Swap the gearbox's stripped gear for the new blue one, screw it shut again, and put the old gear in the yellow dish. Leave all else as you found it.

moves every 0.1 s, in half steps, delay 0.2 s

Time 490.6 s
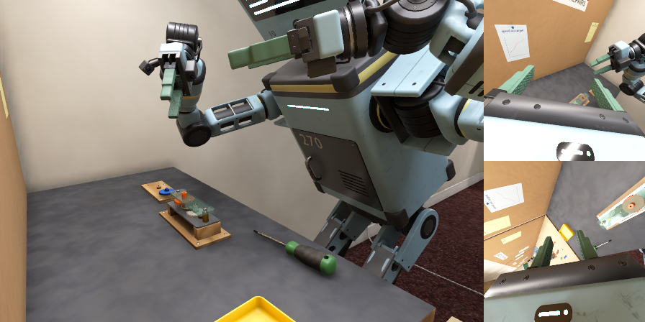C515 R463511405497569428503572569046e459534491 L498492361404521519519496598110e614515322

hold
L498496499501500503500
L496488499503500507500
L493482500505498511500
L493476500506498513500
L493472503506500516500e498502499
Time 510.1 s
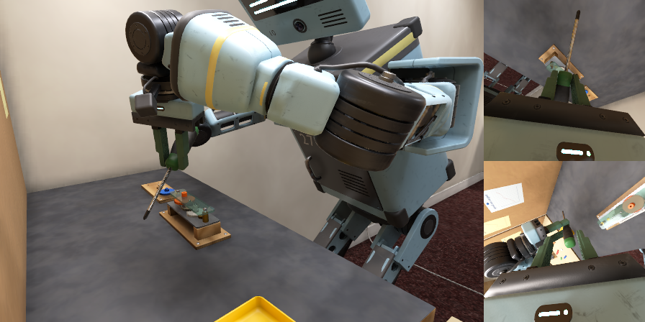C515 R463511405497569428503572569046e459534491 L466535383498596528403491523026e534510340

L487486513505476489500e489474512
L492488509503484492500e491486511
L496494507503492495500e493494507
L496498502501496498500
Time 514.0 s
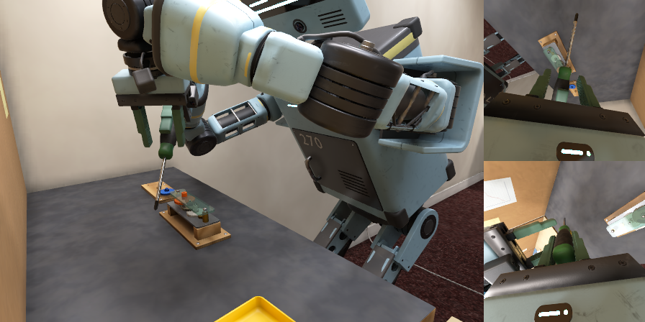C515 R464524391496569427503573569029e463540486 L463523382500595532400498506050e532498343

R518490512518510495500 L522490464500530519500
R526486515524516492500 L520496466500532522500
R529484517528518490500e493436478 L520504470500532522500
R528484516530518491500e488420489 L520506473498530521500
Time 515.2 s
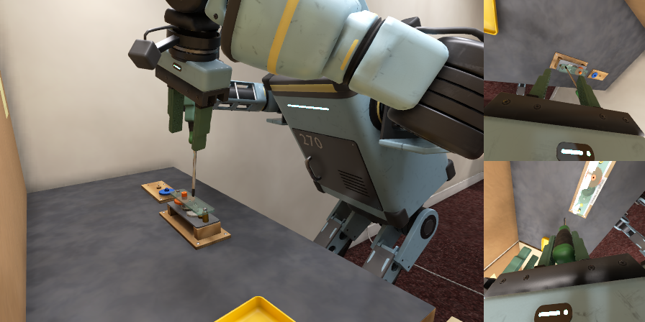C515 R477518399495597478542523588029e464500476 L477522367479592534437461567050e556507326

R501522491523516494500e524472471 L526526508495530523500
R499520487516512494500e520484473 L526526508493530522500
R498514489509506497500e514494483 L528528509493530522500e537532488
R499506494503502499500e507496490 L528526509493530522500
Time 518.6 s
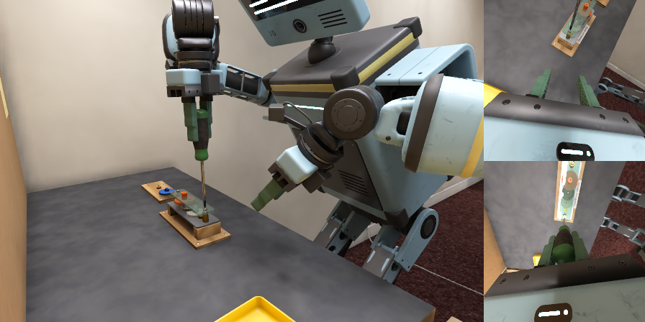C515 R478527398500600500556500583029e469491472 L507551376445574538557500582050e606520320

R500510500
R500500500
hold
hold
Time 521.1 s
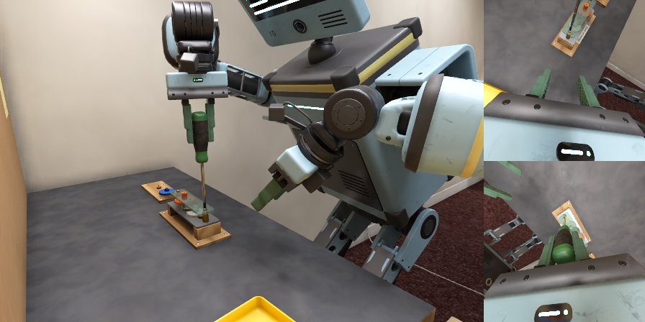C515 R478527397501600499410500455029e469490472 L507551376445574538557500582050e606520320

R497506505501394503500e501492503
R499506502502394504500
R497506501502394504500
R497506501502394504500
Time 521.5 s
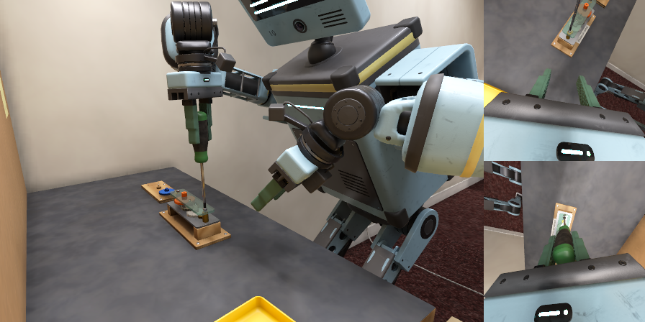C515 R478527398502600499469499405029e468490473 L507551376445574538557500582050e606520320

R496506502501394503500e501500496
R496506502501394503500e502486504
R496506502501396503500
R497506501501402503500
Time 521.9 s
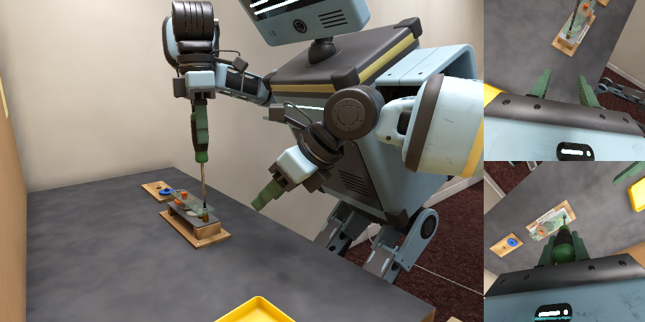C515 R479527398501600500538499408029e468491472 L507551376445574538557500582050e606520320

R496506499502438501500
R496506499502478501500
hold
hold
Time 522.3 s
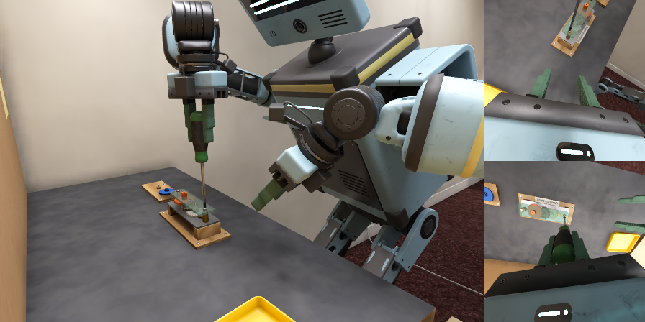C515 R478527398501600500587499451029e469491472 L507551376445574538557500582050e606520320

R497498501
R498490499502506501500
R498488499502544501500
R503494499501584503500
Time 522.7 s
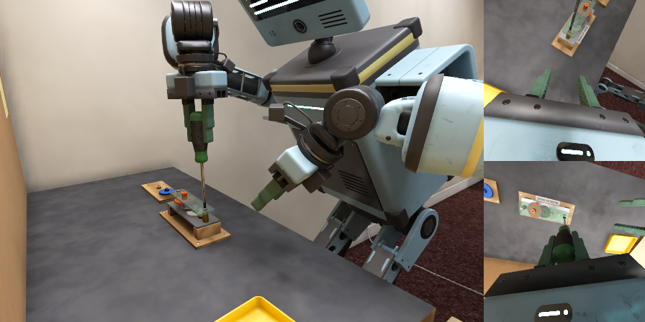C515 R478527398501600500587499450029e469491472 L507551376445574538557500582050e606520320

R502498501499600502500e501484506
R498498499500604500500
R499498502498604499500
R500500500500604500500
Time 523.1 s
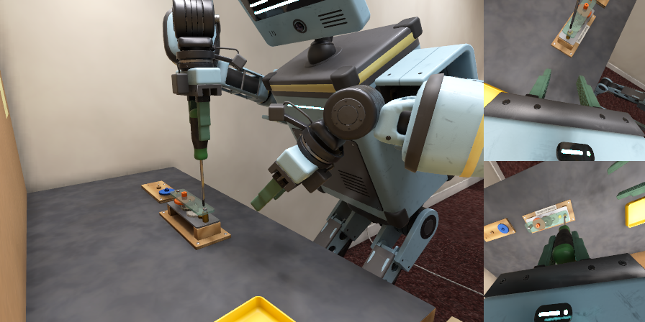C515 R478526398500600501532500405029e470487472 L507551376445574538557500582050e606520320

R500500500500604500500e504484505
R501500498500604500500
R498498499500604500500
R498500499500604500500
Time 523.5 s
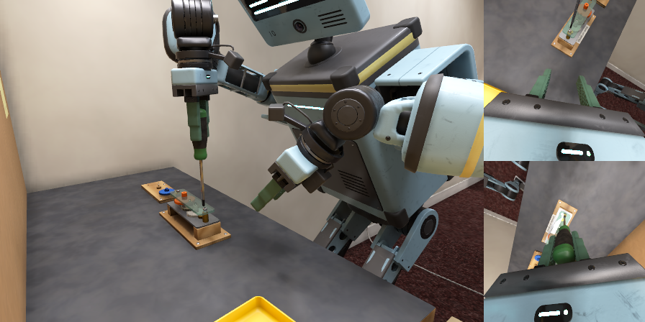C515 R478526398501600500455500410029e470484473 L507551376445574538557500582050e606520320

R500500500500604500500e506480506
R500498500500604500500
R503498499499604502500
R500500500500604500500
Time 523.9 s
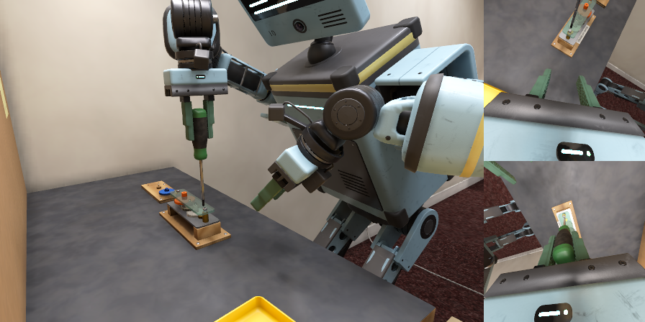C515 R478526397501600500405500470029e471480474 L507551376445574538557500582050e606520320

R500500500500606500500
R499500502500604500500e512476503
R500500500500604500500
R500498500500604500500
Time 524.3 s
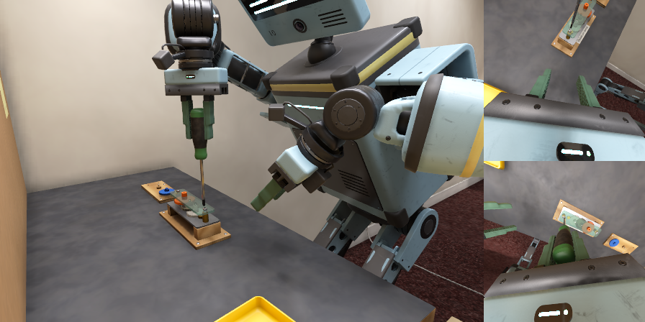C515 R478526398500600499412500547029e473476474 L507551375445574538557500582050e606520320

R500498500500604500500
R499500502500604500500
R499500502500604500500
R502498501500604500500e518474498
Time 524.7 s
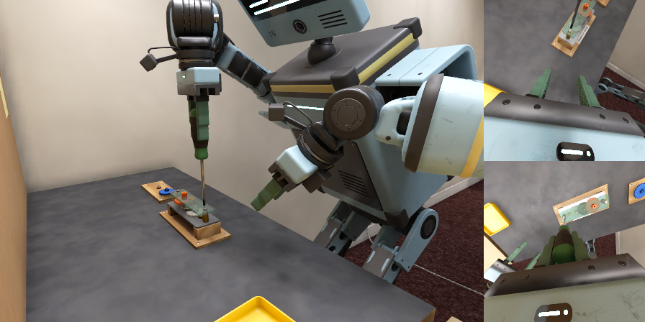C515 R478526398500600500472500596029e476472475 L507551376445574538557500582050e606520320

R502498501500604500500
R500498500500596500500
R500500500500560500500
hold
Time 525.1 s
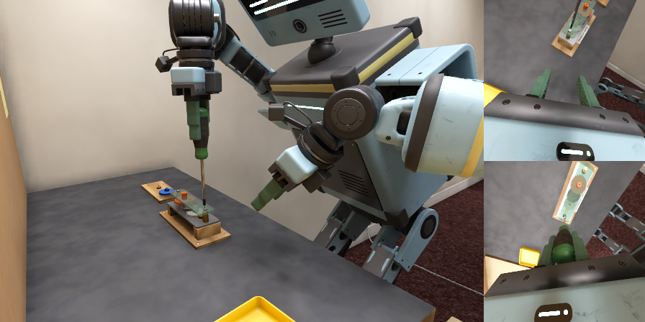C515 R478526398499600500547500588029e480467475 L507551376445574538557500582050e606520320

R500500500500504500500
hold
hold
hold
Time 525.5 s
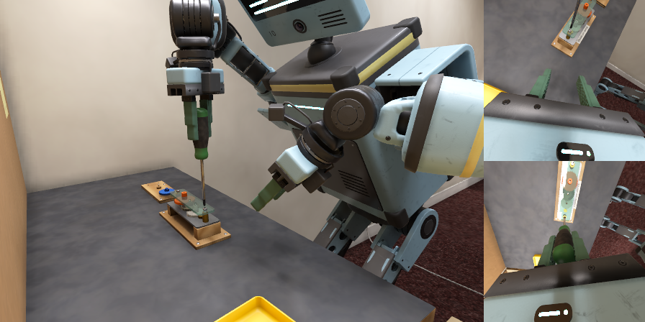C515 R478526398499600500556500583029e480467474 L507551376445574538557500582050e606520320

R501500498
R501508498
R501516498500492500500
R500512500500456500500
R500506500500416500500
R499506502500398500500
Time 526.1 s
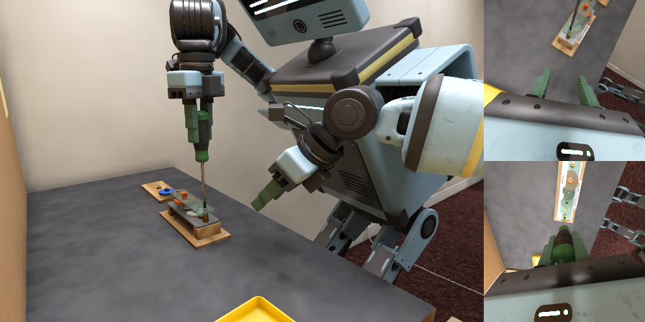C515 R478527397499600500554500584029e480468474 L507551376445574538557500582050e606520320

R499506502500394500500
R500506500502396501500
R500506500502396501500e489520495
R496506499501394498500
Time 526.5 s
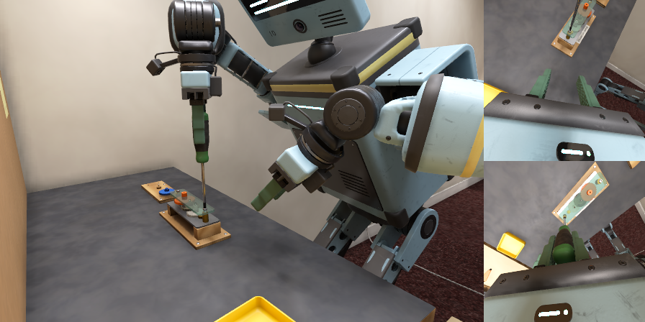C515 R478527397499600499486501599029e476472475 L507551376445574538557500582050e606520320

R497506501501394498500
R499506502500394500500
R502506501501394503500
R498506499502394501500
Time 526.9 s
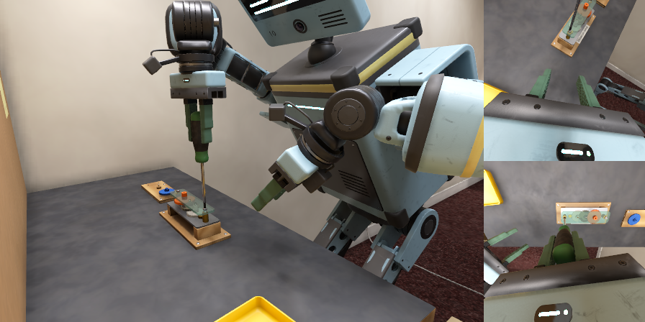C515 R478527397500600499420501560029e473477474 L507551376445574538557500582050e606520320

R500506500502394501500e494516498
R496506502500396500500
R497506501500394500500
R496506502500394500500
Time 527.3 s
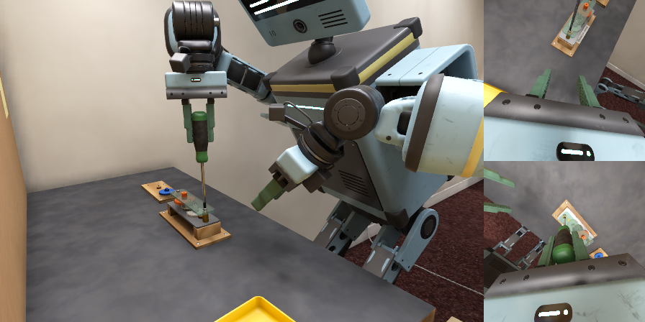C515 R479527397500600499403500474029e471482474 L507551376445574538557500582050e606520320

R500506500501394503500
R500506500501394503500
R496506499500394500500
R497506501500394500500
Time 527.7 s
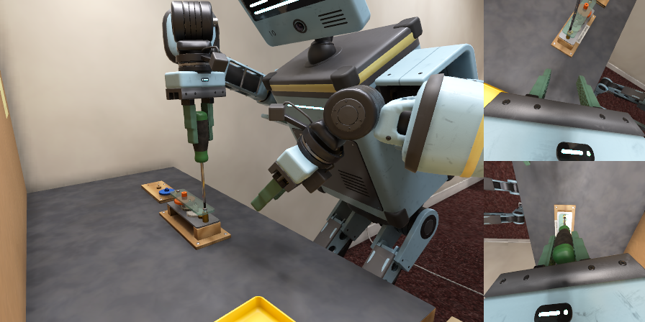C515 R479527397501600499443500418029e470485473 L507551376445574538557500582050e606520320

R499506502499394502500e497510498
R499506502499396502500
R496506499500394500500
R499506497502392501500
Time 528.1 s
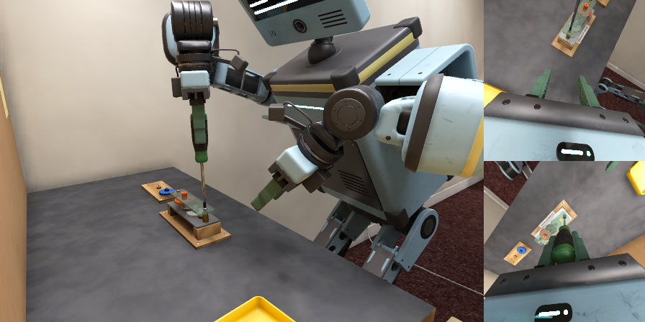C515 R478527397502600500518500402029e469488473 L507551376445574538557500582050e606520320

R499506502499402502500
R500506500499440502500
R498506499500478500500
R498506499
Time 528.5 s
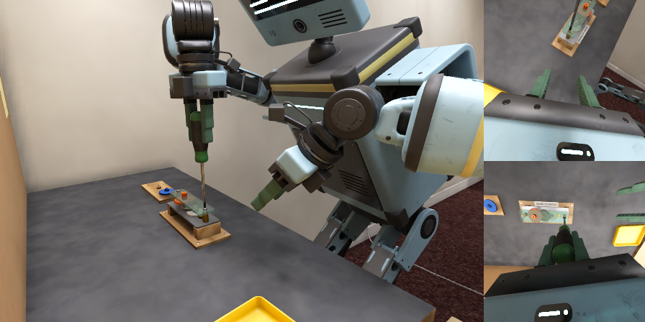C515 R478527398501600500585500447029e469490472 L507551376445574538557500582050e606520320

hold
hold
R498498499
R498490499500506500500
R502488501499544502500
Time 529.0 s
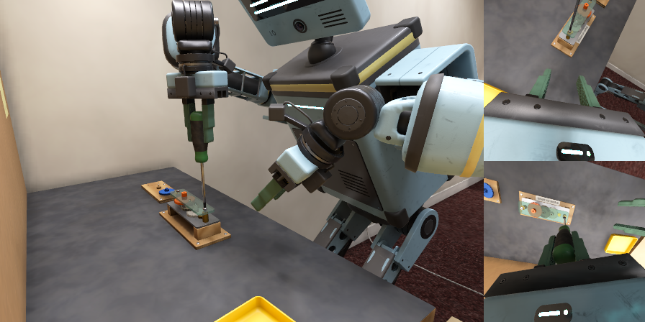C515 R478527397501600501587500451029e469490471 L507551376445574538557500582050e606520320

R502494501499584502500
R500498500500600500500e504482505
R497498498501604498500
R501498498500606500500
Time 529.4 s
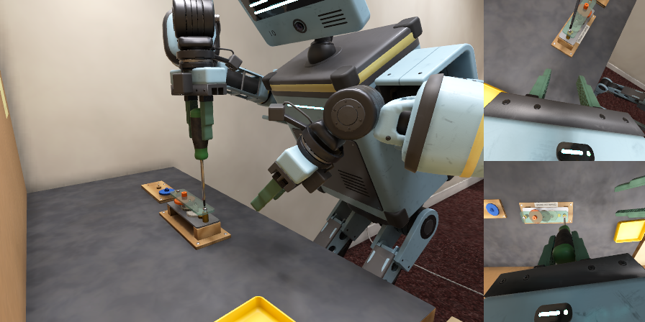C515 R478526397500600500559500419029e470488472 L507551376445574538557500582050e606520320

R500500500500604500500
R499500502500602500500
R498498499500604500500
R500498500500604500500
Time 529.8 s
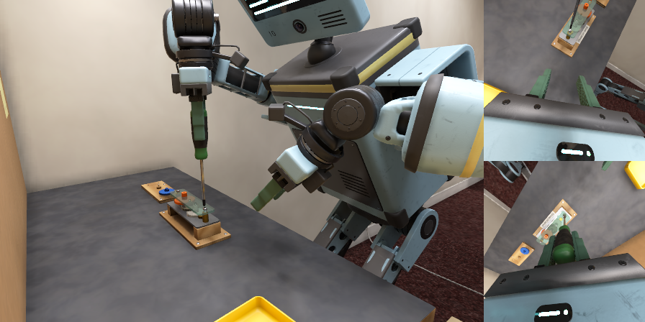C515 R478526397501600500483500401029e470485473 L507551376445574538557500582050e606520320

R500500500500604500500e506478506
R500500500500604500500
R500500500500604500500
R500500500500604500500
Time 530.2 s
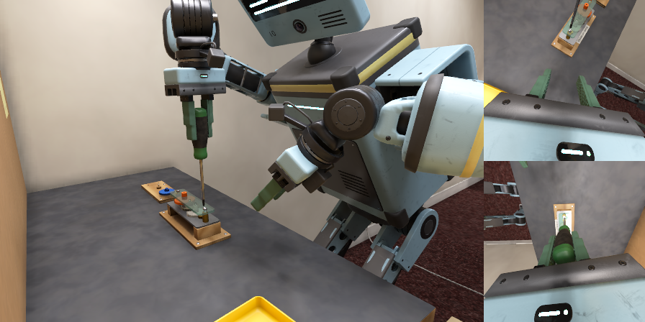C515 R478525397501600500418500443029e471481474 L507551376445574538557500582050e606520320

R500498500500604500500
R500500500500606500500
R501500498502606501500e515476503
R501498498502604501500
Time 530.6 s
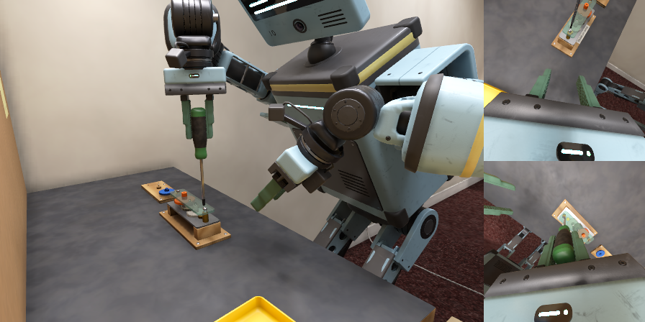C515 R478526397500600499400501509029e472479474 L507551375445574538557500582050e606520320

R499498502500604500500
R499500502500604500500
R499500502500604500500
R500498500500604500500
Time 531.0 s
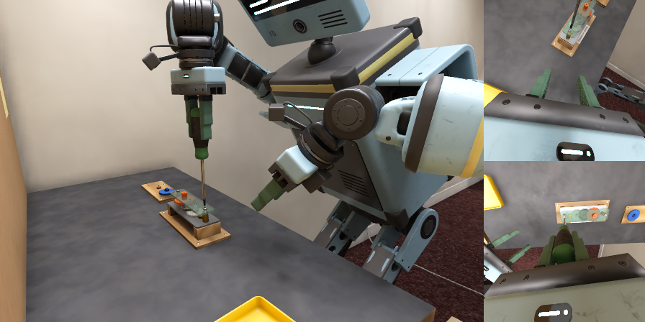C515 R478526397500600500445500584029e475473474 L507551375445574538557500582050e606520320

R502498501500606500500e520472499
R500500500500604500500
R500500500500596500500
R500500500500560500500
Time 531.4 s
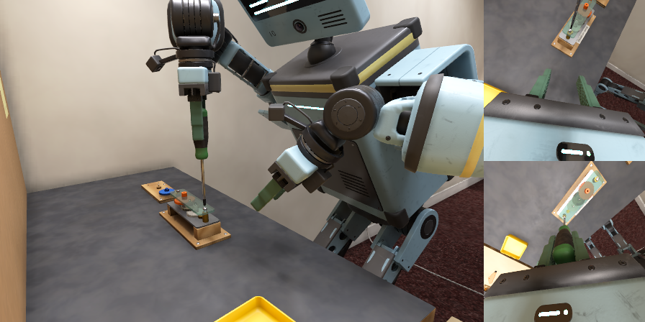C515 R478526397500600500522500598029e479468474 L507551376445574538557500582050e606520320

R500498500500520500500
hold
hold
R500510500500500500500
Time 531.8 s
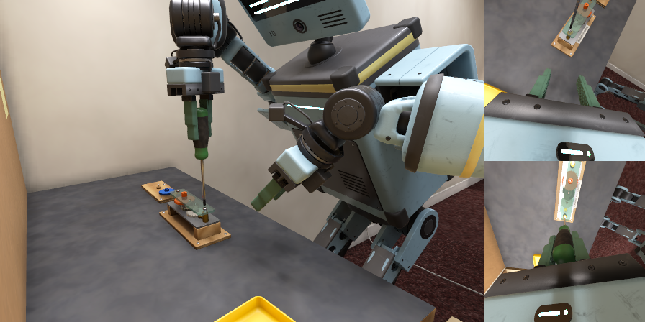C515 R478526397500600500555500583029e481467474 L507551376445574538557500582050e606520320

R499518502500494500500
R499512502500456500500
R500504500500416500500
R501504498502398501500
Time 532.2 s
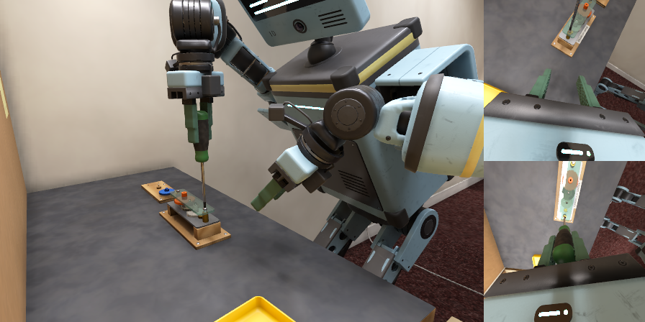C515 R478527397500600500550500587029e479468474 L507551376445574538557500582050e606520320

R501504498502394501500
R499504502500394500500
R499504502500394500500
R499504502500394500500
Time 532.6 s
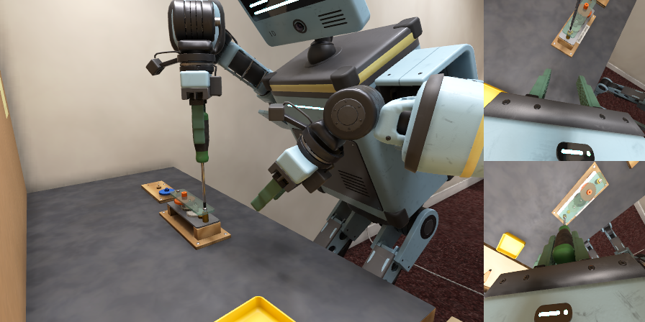C515 R478527397499600500477500597029e475473474 L507551375445574538557500582050e606520320

R499504502500394500500e488518499
R499506502500394500500
R500506500502394501500
R500506500502394501500
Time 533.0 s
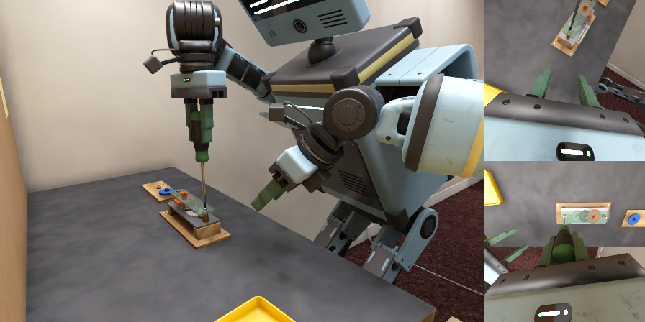C515 R478527397500600499414501551029e473477475 L507551376445574538557500582050e606520320

R499506502500396500500
R499506502500394500500
R497506501500394500500
R500506500502394501500e497514493
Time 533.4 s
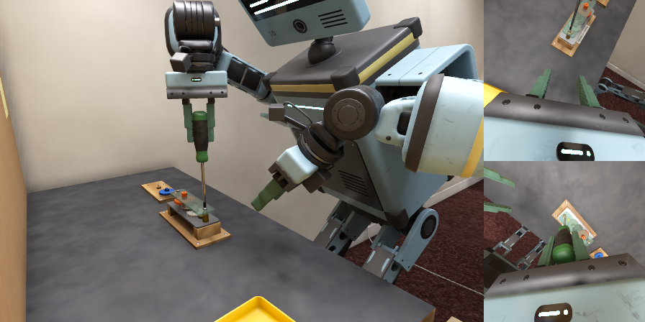C515 R478527397501600499403500475029e471482474 L507551376445574538557500582050e606520320

R500506500502394501500
R497506501500394500500
R499506502500394500500
R497506501500394500500
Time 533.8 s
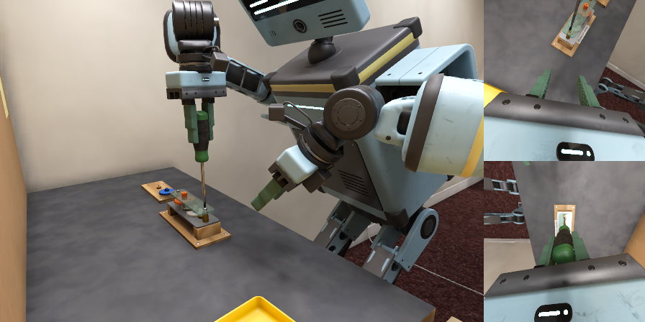C515 R479527397501600500451500413029e470485473 L507551376445574538557500582050e606520320

R497506501500392500500
R501506503499394502500
R501506503499394502500
R501506498502394501500
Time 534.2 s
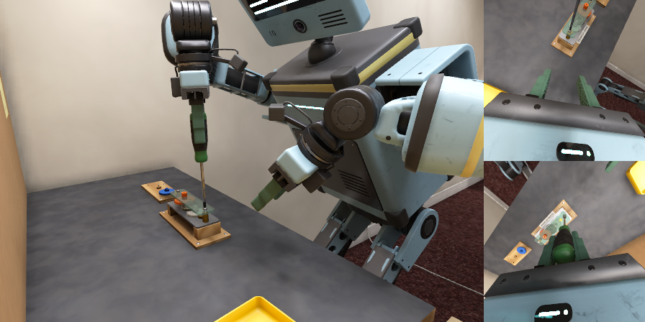C515 R478527397502600500519500402029e469488473 L507551376445574538557500582050e606520320

R500506500502400501500e501508496
R499506502500438500500
hold
hold
